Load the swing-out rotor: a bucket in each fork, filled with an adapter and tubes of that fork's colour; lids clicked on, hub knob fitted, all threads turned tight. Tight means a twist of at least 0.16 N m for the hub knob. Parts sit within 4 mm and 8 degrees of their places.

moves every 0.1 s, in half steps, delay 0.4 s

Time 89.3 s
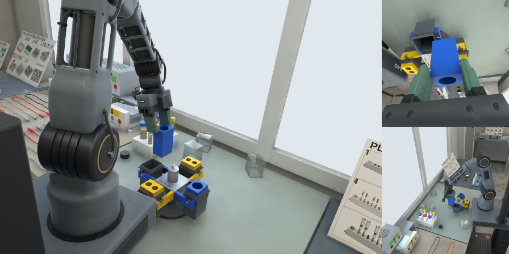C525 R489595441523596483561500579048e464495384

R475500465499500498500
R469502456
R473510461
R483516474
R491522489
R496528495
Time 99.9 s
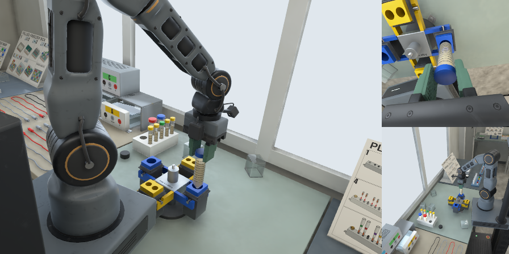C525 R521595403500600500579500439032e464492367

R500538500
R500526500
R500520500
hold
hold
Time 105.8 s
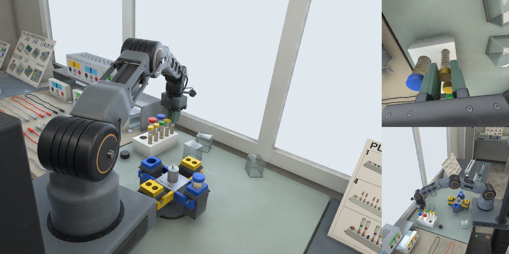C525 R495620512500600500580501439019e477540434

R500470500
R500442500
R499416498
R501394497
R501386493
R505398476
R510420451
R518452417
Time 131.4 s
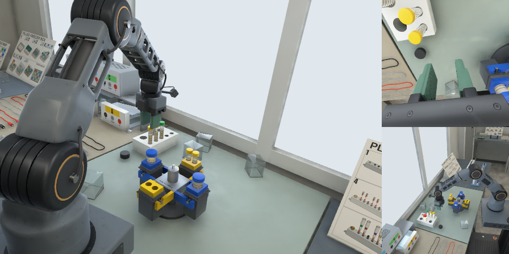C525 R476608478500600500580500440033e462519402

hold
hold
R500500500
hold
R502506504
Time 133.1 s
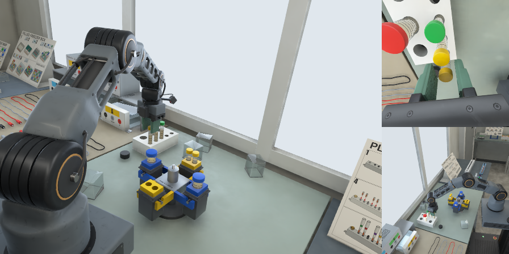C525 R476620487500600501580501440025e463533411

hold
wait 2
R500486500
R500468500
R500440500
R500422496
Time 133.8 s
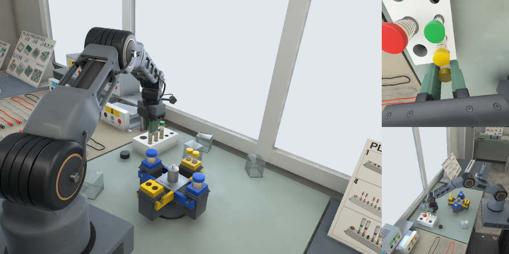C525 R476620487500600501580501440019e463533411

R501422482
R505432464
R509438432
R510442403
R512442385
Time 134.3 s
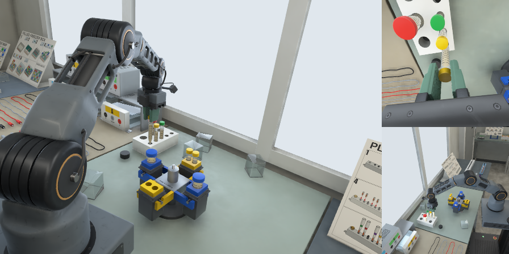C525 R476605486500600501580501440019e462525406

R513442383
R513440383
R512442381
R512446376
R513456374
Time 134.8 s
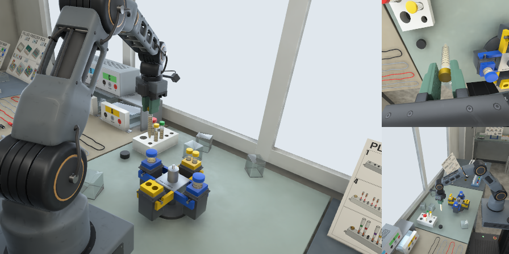C525 R479589461500600501580501440019e460505385

R514478371
R514502371
R513522378
R513532389
R511532409
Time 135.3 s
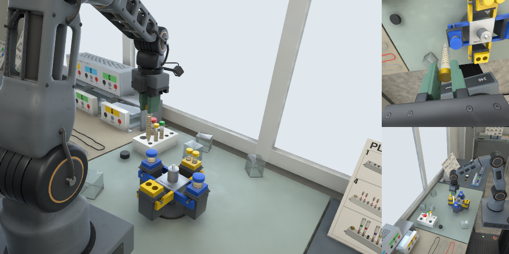C525 R482577429500600501580501440019e454493355

R507526428
R506518450
R505512470
R503506486
hold
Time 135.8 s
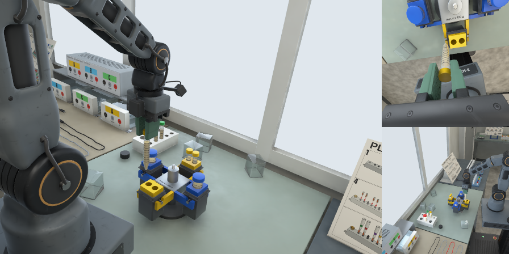C525 R485584402500600501580501440019e446492338

hold
hold
R513502499
R526504496
R532510493
R527518493
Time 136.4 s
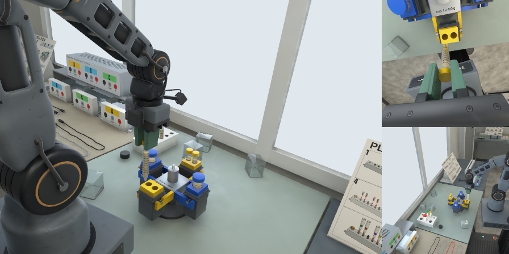C525 R486585398500600501580500440019e444493337

R517524495
R507530497
R502540499
R500552500
R501560502
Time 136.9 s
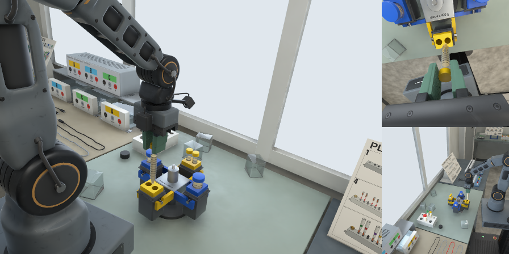C525 R492588397500600501580501440019e447492341

R500564500
R500554500
R500542500
R500530500
R500522500
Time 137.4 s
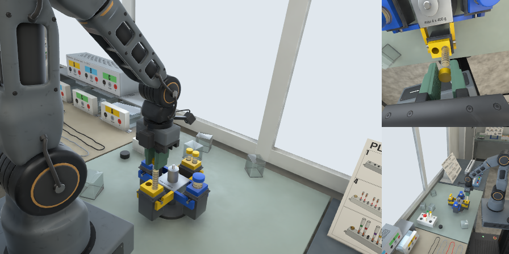C525 R492601397500600500580500440019e455493350

R500512500
hold
hold
R500500500500500500512
hold
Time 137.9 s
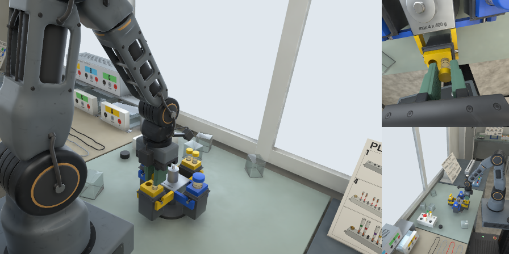C525 R492611397500600501580500440019e459494356

hold
hold
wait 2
R500498500
R500486500
R501470502
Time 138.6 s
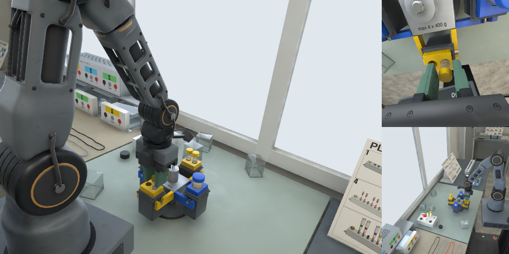C525 R492611397500600501580500440031e459494356

R499456509
R498452520
R493468551
R489490584
R486504614
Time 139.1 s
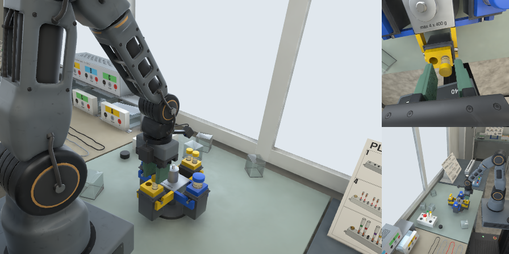C525 R492605397500600501580500440031e456493352

R484508630
R482508637
R481510639
R481512639
R481514639
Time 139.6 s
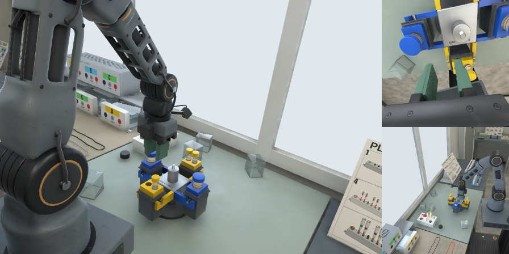C525 R489602420500600500580500440031e460495363

R481516639
R482518637
R483520632
R484518625
R487516607
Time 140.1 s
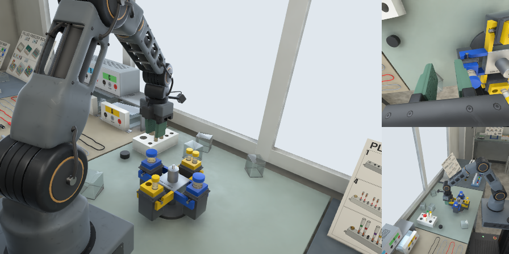C525 R484605457500600500580500440031e464508389

R489512584
R493510557
R497506536
hold
R502500504
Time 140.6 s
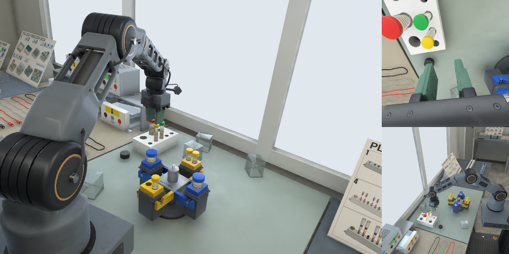C525 R479609486500600500580500440031e464528408

hold
hold
R504512505
R506524509
R506538509
R504540505500500500494
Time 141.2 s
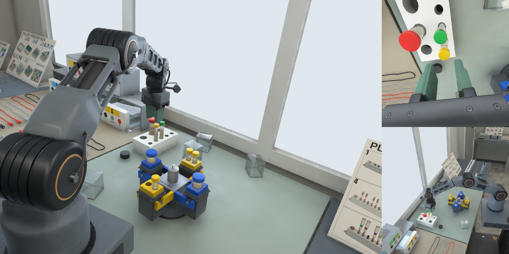C525 R479610491500600501580501440031e464533411

R503536501
R501524502
R501512502
R500504500
hold
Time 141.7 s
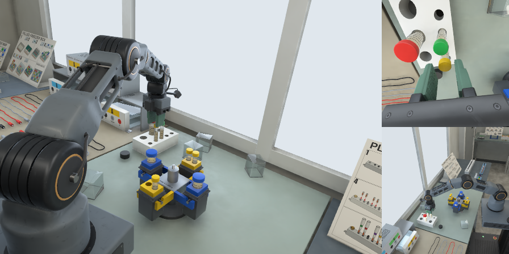C525 R480617492500600500580500440031e465539414

R500500500500500500485
hold
hold
hold
hold
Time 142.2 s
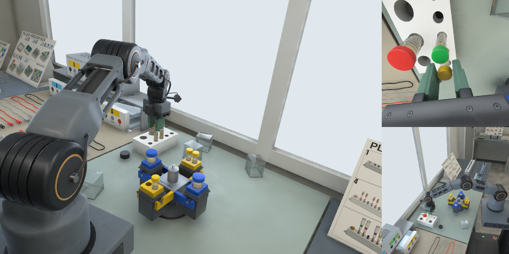C525 R480620492500600500580501440021e465540414

hold
R500484500
R500466500
R500438500
R500418496500502500500
R501420482500510500500
R504436462500520500500
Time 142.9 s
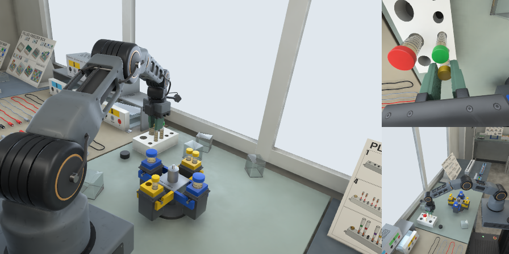C525 R480617493500600500580501440019e465538414

R506448435498534501500
R509452410498546501500
R509448390500558500500
R511444379500564500500
R511442374498566501500
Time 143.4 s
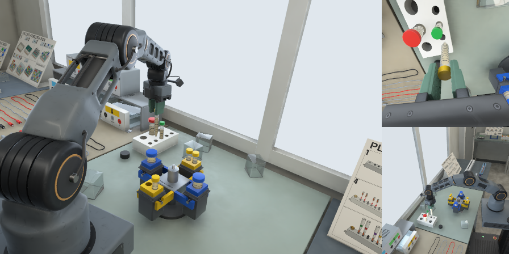C525 R481599485500600501570501429019e464524405

R511444374498566501500
R511446373498568501500
R513450372498568501500
R513466372498568501500
R511488374497568499500
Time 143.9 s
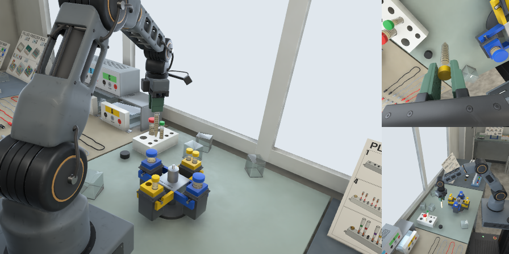C525 R483586457500600501527501404019e461501378

R510512388497560499500
R511526405498552501500
R508532425498540501500
R505532444500530500500
R504524462499520498500
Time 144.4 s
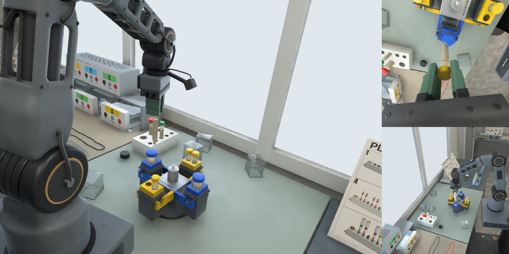C525 R487578422500600501462501407019e453493351

R502514478500512500500
R501506491500506500500
R501502497
hold
hold
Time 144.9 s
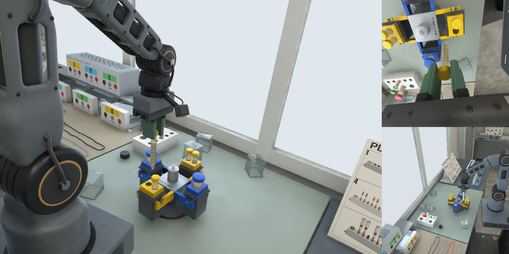C525 R488584408500600501441501419019e450492344

R499492492
R496482480
R492476471
R492480469
R495502478
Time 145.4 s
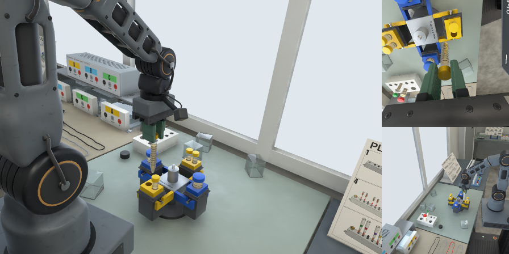C525 R488584407500600501439501420019e449492344

R499528487
R500538496
R500534500
R500532500
R500532500
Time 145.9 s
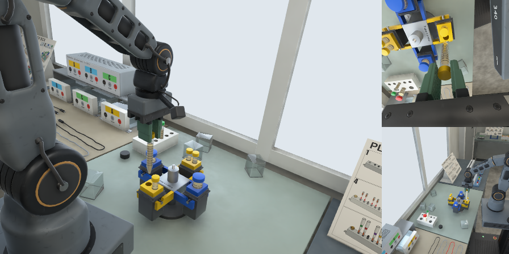C525 R487583401500600501439501420019e445492338

R500542500
R500552500
R501560502
R500562500
R500552500
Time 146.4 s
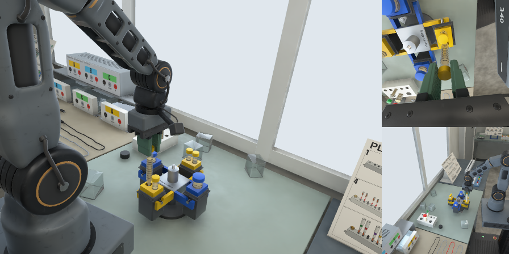C525 R487595401500600501439501420019e449492344

R500540500
R500530500
R500522500
hold
R500502500
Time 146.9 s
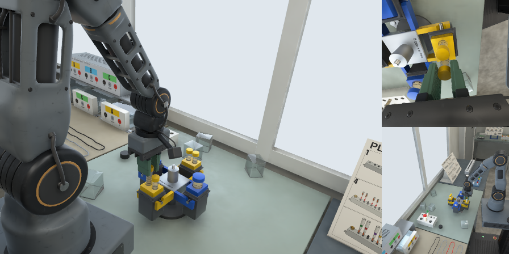C525 R487609401500600501439501420019e456493354

hold
hold
R500500500500500500512
hold
hold
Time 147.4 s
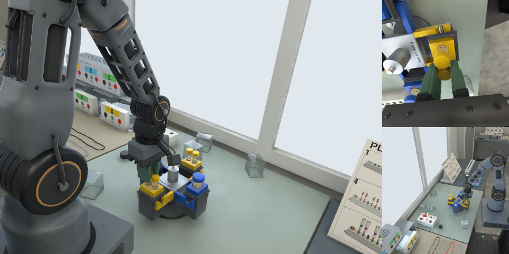C525 R487611401500600501439501420019e458494357

hold
hold
hold
R500492500
R500480500
R498464501
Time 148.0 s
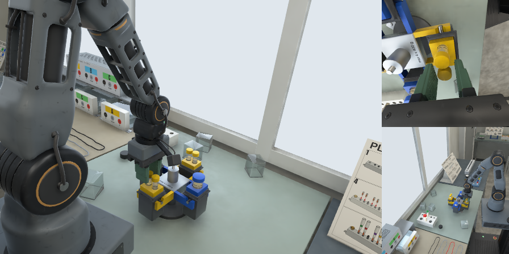C525 R487611401500600501439501420031e458494357

R493452503500498500500
R477462512500494500540
R453490523500488500540
R428520536498482501540
R408542544498476501540
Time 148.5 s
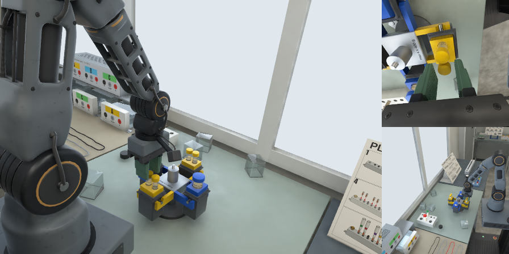C525 R486604401500600501440501420031e454493351

R397554549501472502540
R391558551501472502536
R395556549501472502500
R402552546501474502500
R415546541501478502500
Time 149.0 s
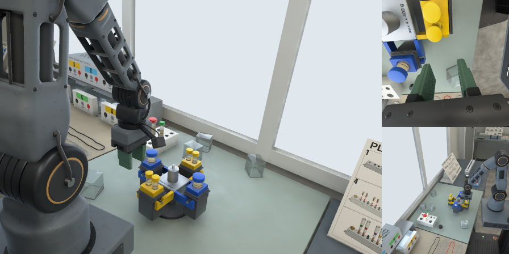C525 R469607409500600500453500412048e453493358

R430538535501482502500
R450528525503488501500
R467518515503492501500
R483510507
R493504503500498500500
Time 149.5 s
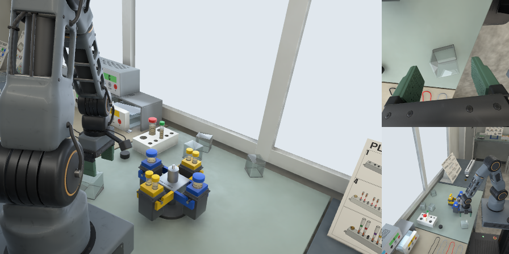C525 R444621421500600500474500404080e447500377

hold
hold
hold
R506510500
R510522498
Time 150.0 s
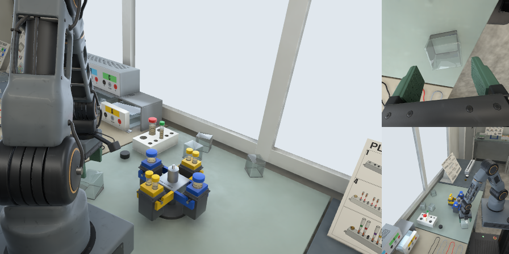C525 R438624424500600501479501402080e444501380

R510536498
R506544500
R504546498
R502544499500500500486
R500536500
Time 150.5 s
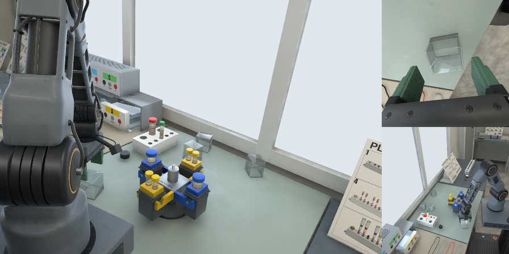C525 R439629424500600501479501402080e445503384

R500524500
R500512500
hold
hold
R500500500500500500485
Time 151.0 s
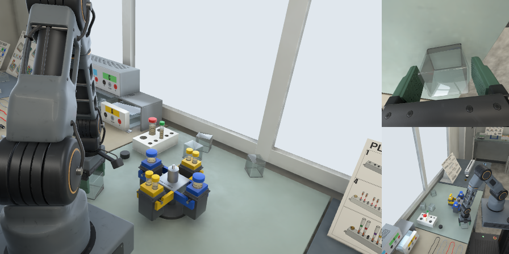C525 R440639424500600501479501402073e444510393

hold
hold
hold
hold
hold
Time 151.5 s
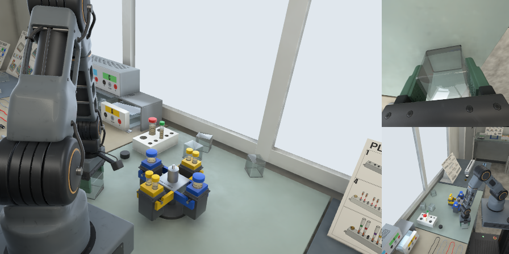C525 R440640424500600501479501402061e444510393

R500486500
R504468498500498500500
R514444492500488500500
R530428483500476500500
R553418476500460500500
R573414466498446501500
R584410462498436501500
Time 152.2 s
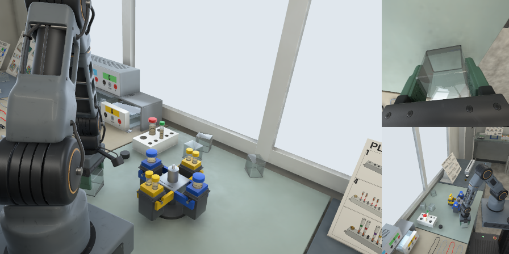C525 R441633423500600501482501402061e445506388

R586408461499434498500
R586408461499434498500
R582414462499436498500
R574422465499442498500
R566436471499448498500
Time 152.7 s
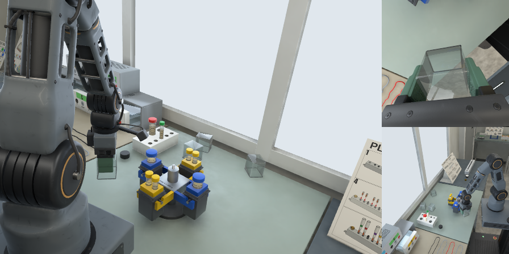C525 R459610415499600501530501405061e452494361

R555462476497456499500
R544488482497466499500
R530506490499478498500
R517514493500488500500
R506512498
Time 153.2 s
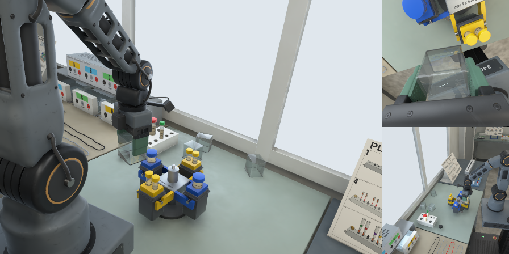C525 R478592406499600501572501431061e449492343

hold
hold
hold
R511502491
R523506482
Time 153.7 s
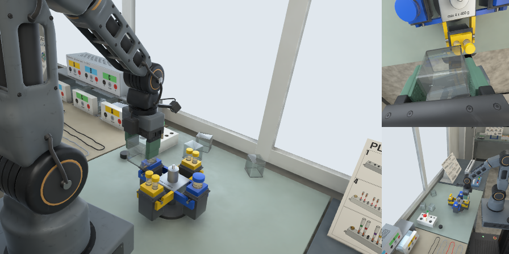C525 R482594404499600500580501439061e450492345

R534512473501502497500
R538520472
R527530481
R512540493500500500500
R504548498
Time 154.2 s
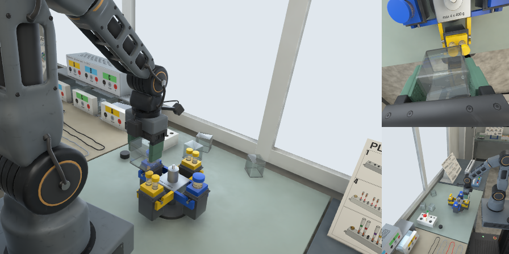C525 R487595400500600501579500439061e450492345

R500550500
R499544498
R500534500
R500526500
R500524500
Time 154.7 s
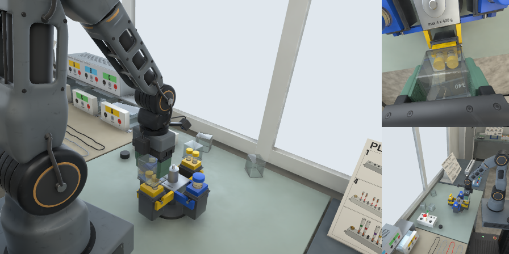C525 R490607399500600501579500439061e456493352

R500522500
R501518502
R501522502
R500520500
R501522502
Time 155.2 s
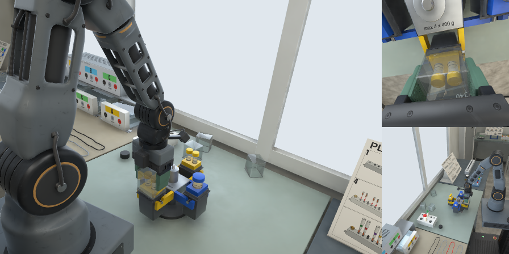C525 R490613398500600501579500439061e460494358

R501520502
R501516502
R500510500
R500504500
R501500502
